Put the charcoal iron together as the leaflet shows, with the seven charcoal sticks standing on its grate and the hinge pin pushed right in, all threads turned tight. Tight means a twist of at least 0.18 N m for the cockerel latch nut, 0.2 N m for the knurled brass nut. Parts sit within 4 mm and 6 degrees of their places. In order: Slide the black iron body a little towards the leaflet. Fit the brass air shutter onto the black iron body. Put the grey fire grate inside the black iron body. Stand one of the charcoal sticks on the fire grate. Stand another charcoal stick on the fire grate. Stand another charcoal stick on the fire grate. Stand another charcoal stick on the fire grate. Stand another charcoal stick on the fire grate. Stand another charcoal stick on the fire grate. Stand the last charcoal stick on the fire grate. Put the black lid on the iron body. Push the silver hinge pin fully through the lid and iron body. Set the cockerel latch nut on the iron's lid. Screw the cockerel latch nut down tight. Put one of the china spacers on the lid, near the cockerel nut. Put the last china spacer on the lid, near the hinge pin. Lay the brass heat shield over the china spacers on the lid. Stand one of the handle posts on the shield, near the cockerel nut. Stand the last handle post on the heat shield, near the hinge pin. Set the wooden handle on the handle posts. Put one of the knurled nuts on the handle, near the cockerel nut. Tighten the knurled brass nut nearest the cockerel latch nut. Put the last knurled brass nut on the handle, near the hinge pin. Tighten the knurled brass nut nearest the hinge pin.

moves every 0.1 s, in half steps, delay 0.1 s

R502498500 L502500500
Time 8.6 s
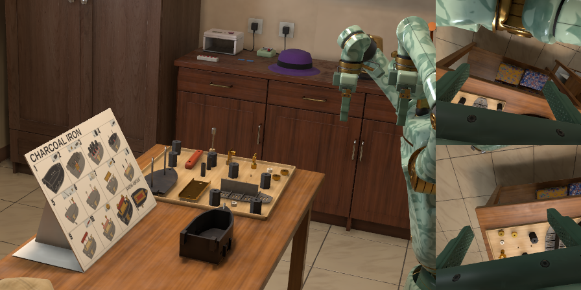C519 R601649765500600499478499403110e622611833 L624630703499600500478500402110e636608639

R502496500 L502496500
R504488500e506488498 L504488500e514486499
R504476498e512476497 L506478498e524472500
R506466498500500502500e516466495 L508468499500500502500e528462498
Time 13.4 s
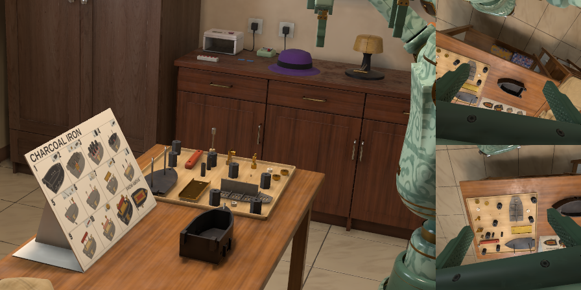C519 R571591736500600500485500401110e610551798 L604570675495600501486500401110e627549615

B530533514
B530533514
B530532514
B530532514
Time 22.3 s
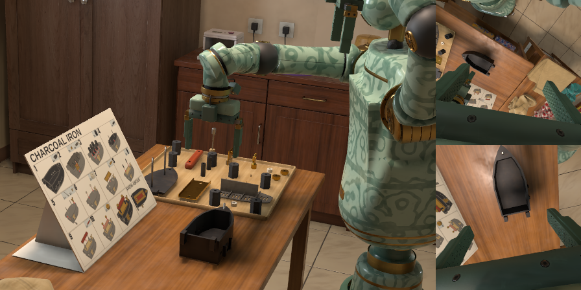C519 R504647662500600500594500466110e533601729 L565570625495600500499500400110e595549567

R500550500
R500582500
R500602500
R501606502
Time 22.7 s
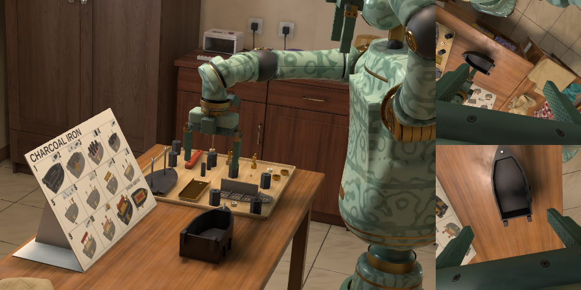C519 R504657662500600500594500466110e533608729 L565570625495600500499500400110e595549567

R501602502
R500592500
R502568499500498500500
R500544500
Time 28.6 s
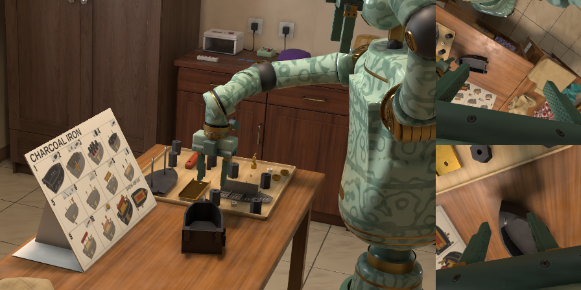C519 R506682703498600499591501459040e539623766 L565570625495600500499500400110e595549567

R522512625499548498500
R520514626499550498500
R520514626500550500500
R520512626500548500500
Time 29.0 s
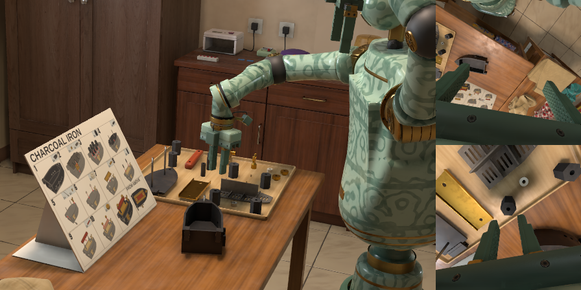C519 R510685730498600499571501429028e550622788 L565570625495600500499500400110e595549567

R519512624500548500500
R519512624502548499500
R519512624502548499500
R519510624500548500500
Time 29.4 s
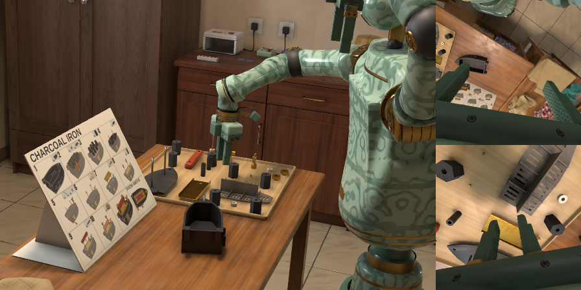C519 R514688756498600501541501409028e566620804 L565570625495600500499500400110e595549567

R519510624500548500500
R519510624501548502500
R518512622501546502500
R518510620501546502500
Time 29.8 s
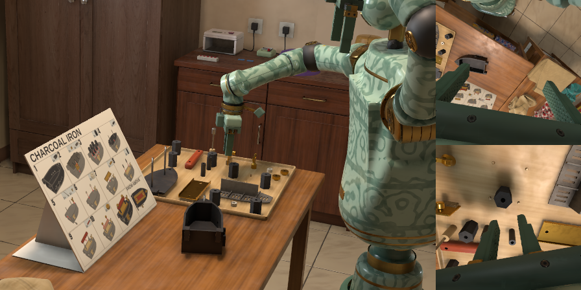C519 R518690783497600501506501400028e581616813 L565570625495600500499500400110e595549567

R518510616500544500500
R516508603500540500500
R511506574502528499500
R506502546503518501500
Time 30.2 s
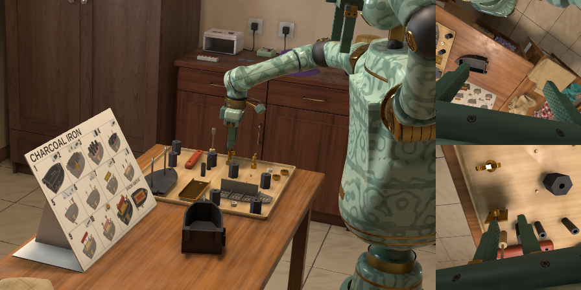C519 R522692806498600502476501403028e591613817 L565570625495600500499500400110e595549567

R502500519
R503500505
hold
hold
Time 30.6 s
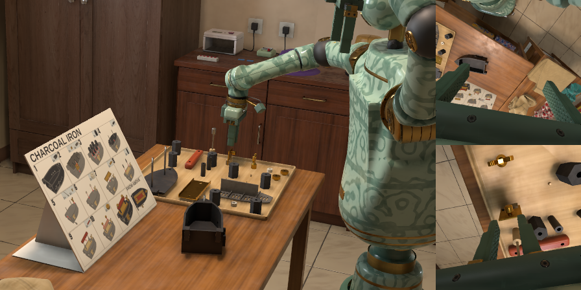C519 R523693810498600503470502404028e592613817 L565570625495600500499500400110e595549567

R505512496500498500500
R510524493499496503500
R511532495
R509536496499498503500
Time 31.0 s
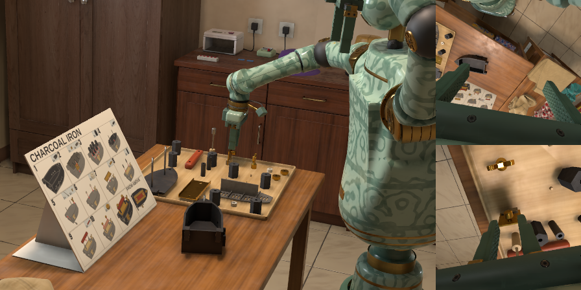C519 R524696809497600502472501404028e592613817 L565570625495600500499500400110e595549567

R505534497
R505540497
R504542498
R504542498497498495472
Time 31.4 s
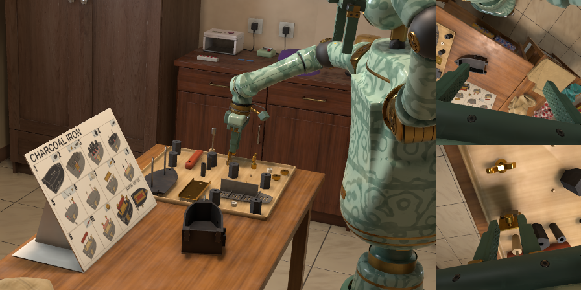C519 R524698809493600503472501404028e593614817 L566570624494600501499501400110e595549567

hold
R495506504500500500500 L493500508
R495504504500500500516
hold
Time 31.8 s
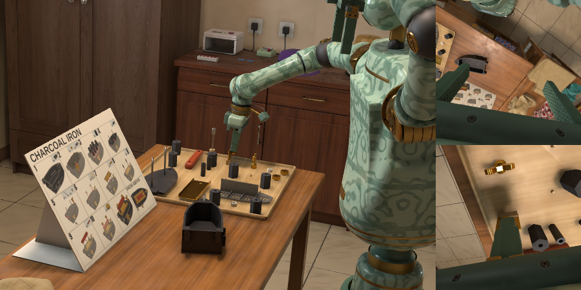C519 R524698808494600502473501404000e593614817 L565570624495600500499500400110e595549567

R495502513503500501500
R493502512501500502500
R495504507
hold
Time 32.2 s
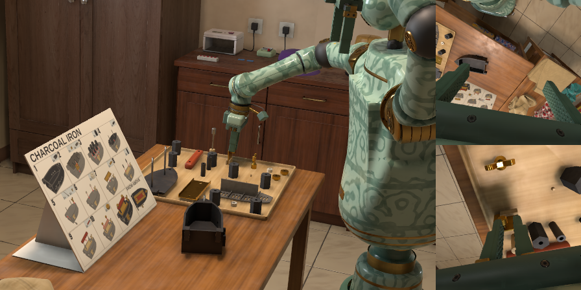C519 R523698809493600503473501404016e593614818 L565570625495600500499500400110e595549567

hold
hold
R500492504498502496512
R503482510497504493500
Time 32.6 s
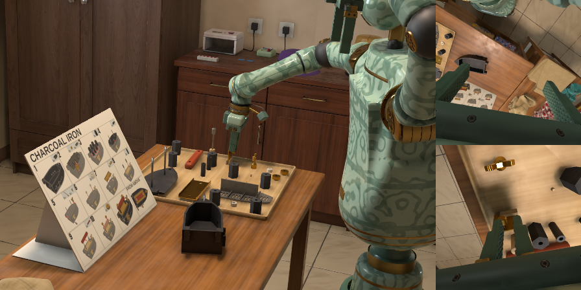C519 R523698809494600503473501404016e593614818 L565570625495600500499500400110e595549567

R503478512497504488500
R504480513496504487500
R502488508
R502496504
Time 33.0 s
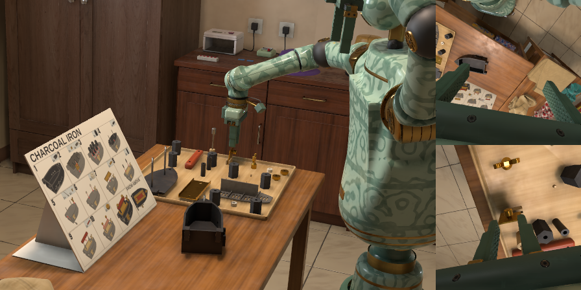C519 R524694812502600500470500405028e592614817 L565570625495600500499500400110e595549567

hold
hold
R506504495501500506500
R509508491502498513500
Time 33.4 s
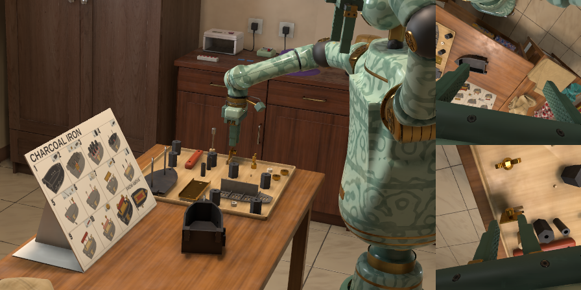C519 R524694812501600500470500405028e592614817 L565570625495600500499500400110e595549567

R508514494501498511500
R503516496
R500512500
R500504500
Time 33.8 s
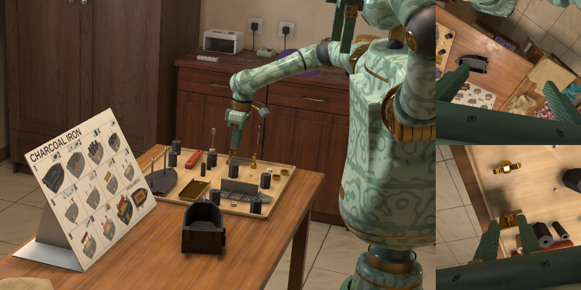C519 R525697811496600500471499404028e595613818 L565570625495600500499500400110e595549567

hold
hold
R500502500
R500506500
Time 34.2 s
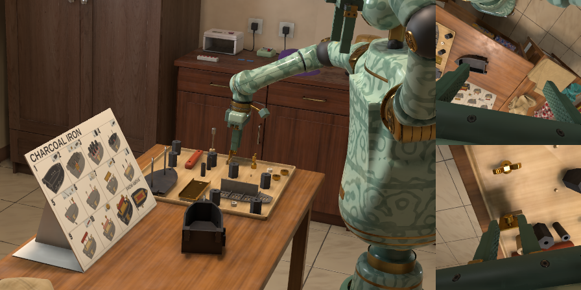C519 R525697811496600500471499404028e595613818 L565570625495600500499500400110e595549567

R500510500
R500510500
R502510499
R502512499
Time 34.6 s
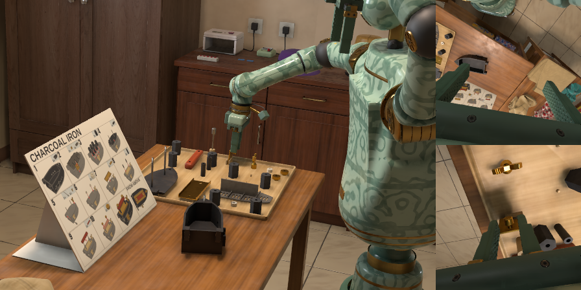C519 R525699811496600500471499404028e594614818 L565570625495600500499500400110e595549567

R500512500
R500510500
R500510500
R500510500
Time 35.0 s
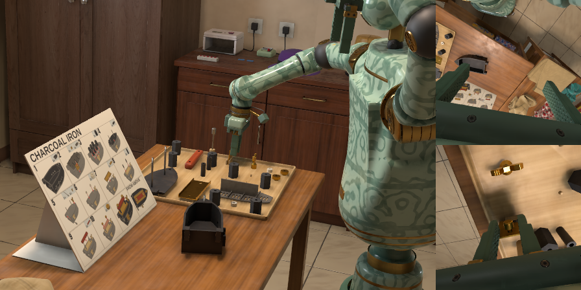C519 R525702811496600500471499404028e593615817 L565570625495600500499500400110e595549567

R500510500
hold
hold
R502500499500500500472
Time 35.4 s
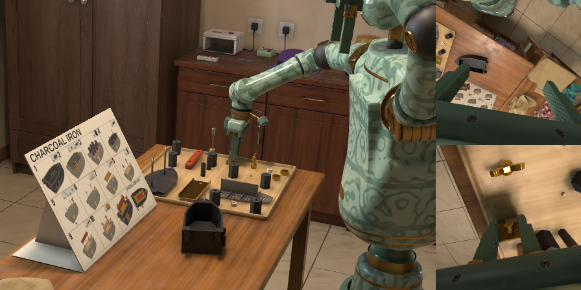C519 R525703811496600500471499404028e593615817 L565570625495600500499500400110e595549567

hold
hold
hold
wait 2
R500476500
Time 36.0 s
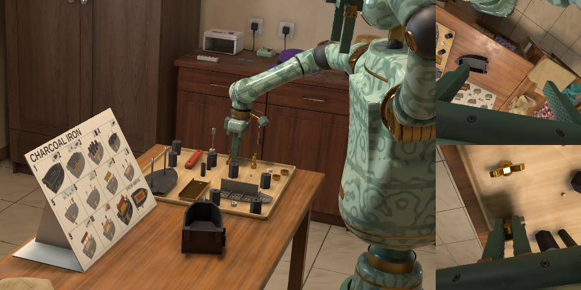C519 R525704811496600500471499404012e593615817 L565570625495600500499500400110e595549567

R500452496
R500428473500498500500
R501422446
R499446414499496498500
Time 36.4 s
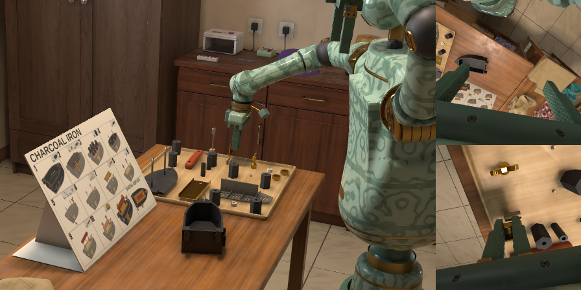C519 R525695808496600500471499404012e595613818 L565570625495600500499500400110e595549567

R497478386499494498500
R497496373499492498500
R498500370499492498500
R499502372497492499500e438520477
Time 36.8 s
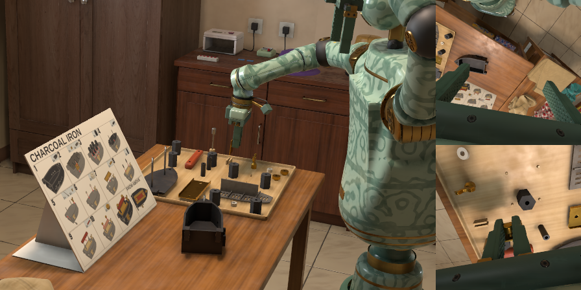C519 R525688787496600501475500403012e591614817 L565570625495600500499500400110e595549567

R497502373497492499500
R497502373499492498500
R499502372498492496500
R498502375499494498500
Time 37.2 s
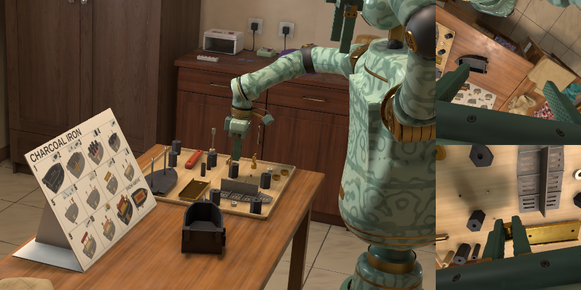C519 R524688760497600500481500402012e576619811 L565570625495600500499500400110e595549567

R498502375499494498500
R497502373497492499500
R497500373497492499500
R498500375499492498500
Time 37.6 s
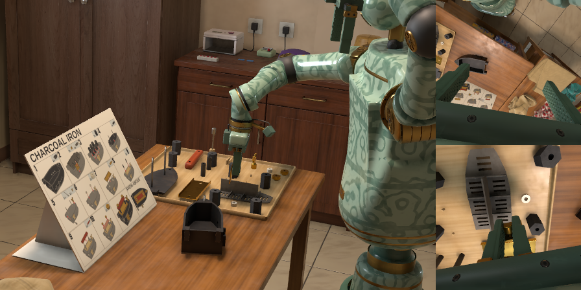C519 R523689732498600500486499401012e558624797 L565570625495600500499500400110e595549567

R498500375499492498500
R498502375500492500500
R498502375498494501500
R498500375498494501500
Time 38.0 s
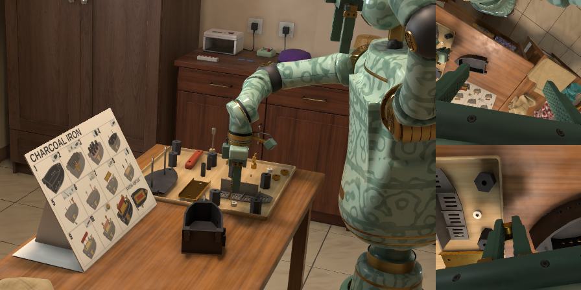C519 R523689705500600500492500400012e544627775 L565570625495600500499500400110e595549567

R498500375497492499500
R497500382497492499500
R496500391498494501500
R497500415498496501500
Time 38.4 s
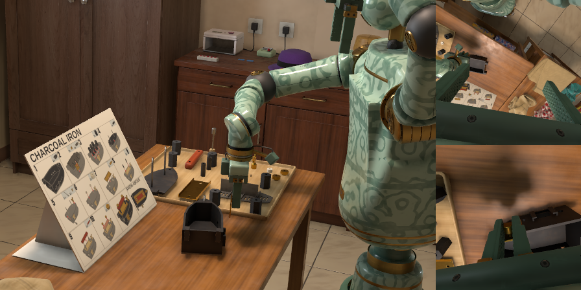C519 R522690679501600500497500400012e536628751 L565570625495600500499500400110e595549567

R497500444498496501500e503510445
R499500474
hold
hold
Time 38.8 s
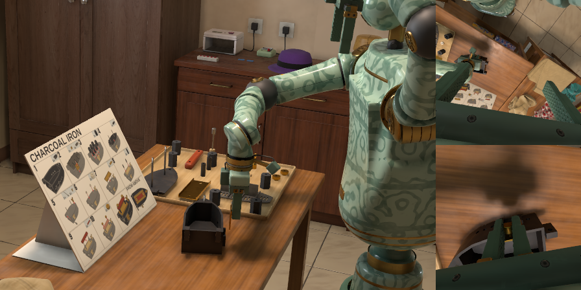C519 R522690666500600499499499400012e536629737 L565570625495600500499500400110e595549567

hold
hold
hold
R487502504
R476506505502500499500
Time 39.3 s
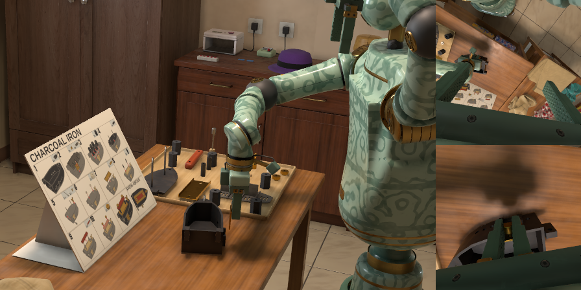C519 R522690666500600499499499400012e536629738 L565570625495600500499500400110e595549567

R483508501
R496510500
R500510500
R501510502
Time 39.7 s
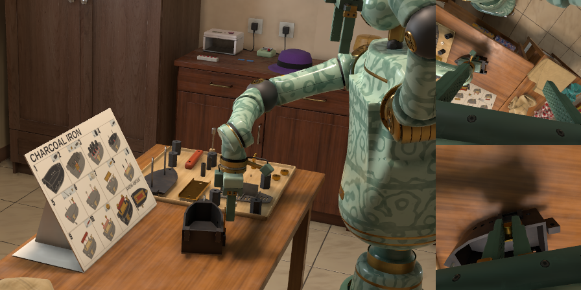C519 R519692666501600500499500400012e537630737 L565570625495600500499500400110e595549567

R500512500
R500516500
R500522500
R501526502
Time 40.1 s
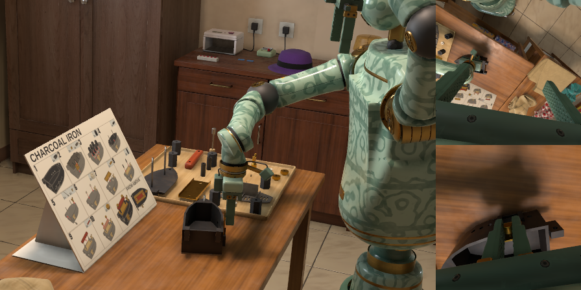C519 R519695666501600500499500400012e537632736 L565570625495600500499500400110e595549567

R501522502
R501516502
R499508503
hold
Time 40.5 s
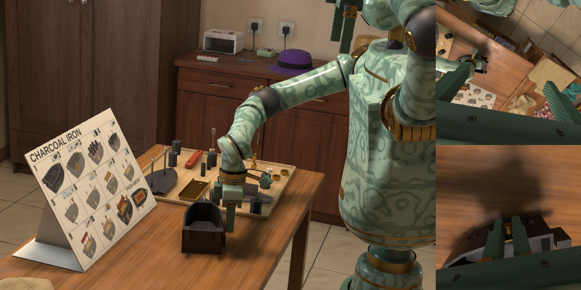C519 R519700666501600499500499400012e539634736 L565570625495600500499500400110e595549567

hold
R501500502500500500512
hold
R501494502
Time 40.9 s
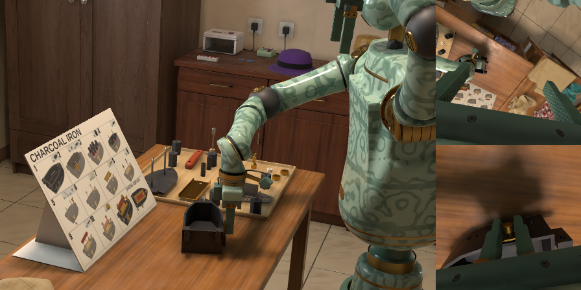C519 R519700666501600499500499400024e539635736 L565570625495600500499500400110e595549567

R500476500
R502454504
R506434526500504500500
R510428557500508500500
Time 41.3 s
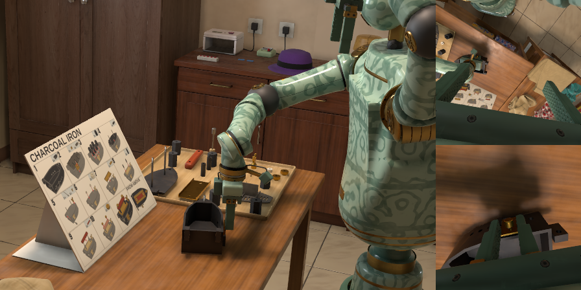C519 R519695666501600499500499400024e537632737 L565570625495600500499500400110e595549567

R515456591500510500500
R519492613502512499500
R519514624502514499500e528506618
R520518626502514499500e538510617
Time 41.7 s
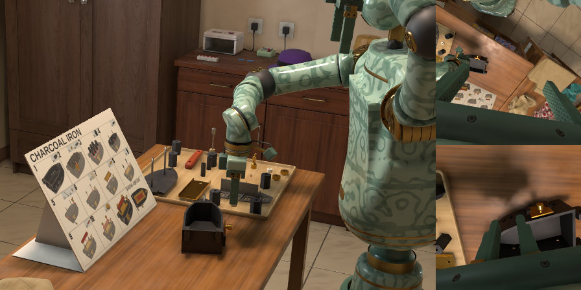C519 R521686684500600499493499400024e536626756 L565570625495600500499500400110e595549567

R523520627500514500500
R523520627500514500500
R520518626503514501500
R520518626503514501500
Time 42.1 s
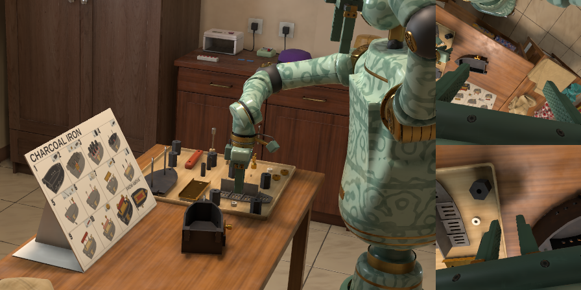C519 R525690710499600499482498402024e547627781 L565570625495600500499500400110e595549567

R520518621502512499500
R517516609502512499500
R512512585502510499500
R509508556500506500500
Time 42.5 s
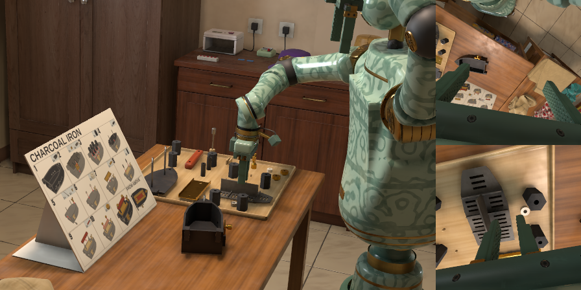C519 R529694736498600500473499404024e562625800 L565570625495600500499500400110e595549567

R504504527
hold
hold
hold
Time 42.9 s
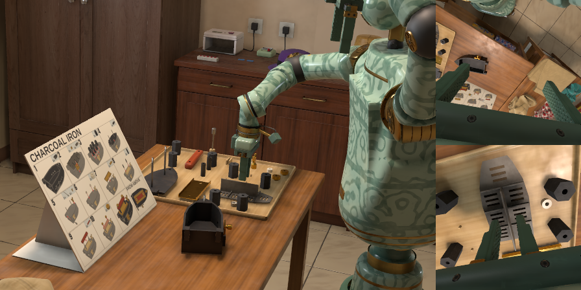C519 R530695743498600500470499404024e568624804 L565570625495600500499500400110e595549567

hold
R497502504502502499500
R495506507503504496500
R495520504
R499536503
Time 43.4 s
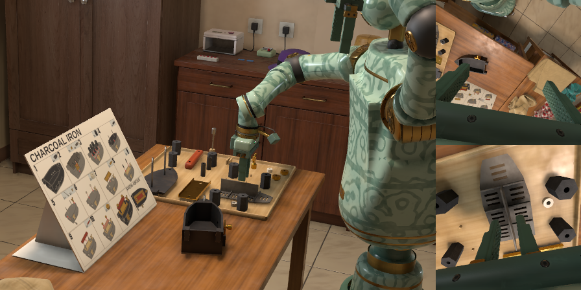C519 R529696744500600501469500405024e567624804 L565570625495600500499500400110e595549567

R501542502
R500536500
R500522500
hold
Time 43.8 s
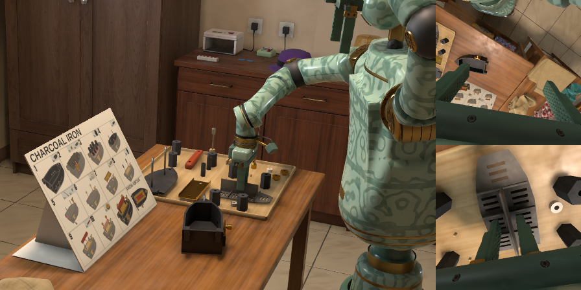C519 R529704744500600501469501405024e567628802 L565570625495600500499500400110e595549567

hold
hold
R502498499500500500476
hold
